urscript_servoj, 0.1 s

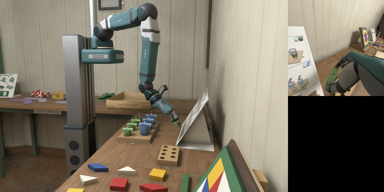R joints 34 74 114 -56 47, 486 -249 146, 51 18 -84, 34 -94 0, 36, tips 15 12 124, 15 82 125, 6 45 63. Torso joints 977. Base. Camera 445 -1296 456, -11 98 -17, 99 11 0
servoj([0.6009, 1.2906, 1.9839, -0.9709, 0.8262])
rq_move(158)
set_thumb([0.015, 0.012, 0.124])
set_index([0.015, 0.082, 0.125])
set_middle([0.006, 0.045, 0.063])
set_torso([0.977])
set_base([0.000, 0.000, 0.0000])

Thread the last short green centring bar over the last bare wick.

servoj([0.5638, 1.3076, 2.1220, -1.1188, 0.8204])
rq_move(198)
set_thumb([0.015, 0.023, 0.123])
set_index([0.015, 0.072, 0.125])
set_base([0.000, 0.000, 0.0005])
